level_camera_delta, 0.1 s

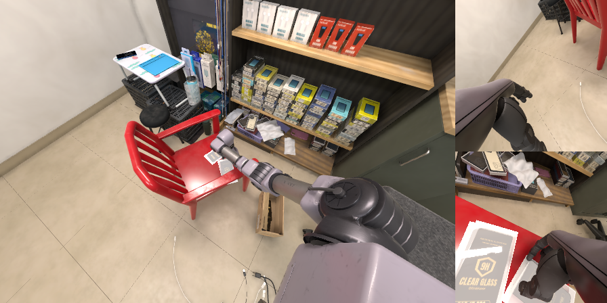R -2 871 483, -41 89 -20, 88 44 19, 25, tips 15 19 124, 23 74 126, 5 44 74, -11 40 66, -27 38 60. L -322 680 -243, -1 97 -23, 78 -13 -61, 96, tips 15 12 123, 26 -105 124, 5 -106 125, -16 -106 122, -40 -102 103. Base. Head -54 59. Camera 1208, 0 85 52, 100 0 0

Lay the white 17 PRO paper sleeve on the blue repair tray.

R487500492499492501501t500500500i500500500m500500500r500500500l500500499 L500500500 B500500500
